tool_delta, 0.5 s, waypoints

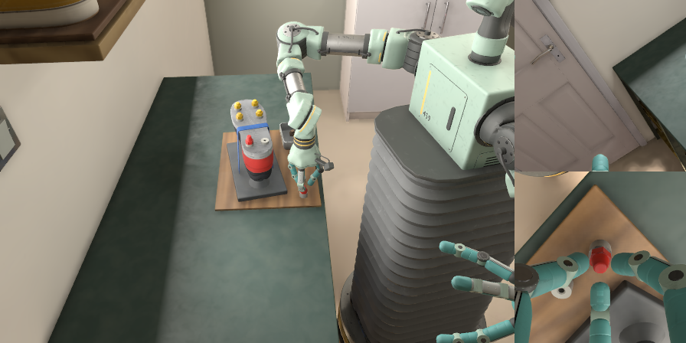R 89 865 941, 0 100 0, -97 0 -24, 22, tips 0 -19 147, 16 10 147, -17 9 147. L 254 557 358, -96 7 27, 27 2 96, 142, tips 0 82 147, 71 -41 147, -71 -41 147. Base. Camera 927, -4 65 76, 100 6 0

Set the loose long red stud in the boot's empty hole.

R499500516500500500501t500500500i500500500m500500500 L500500500 B500500500
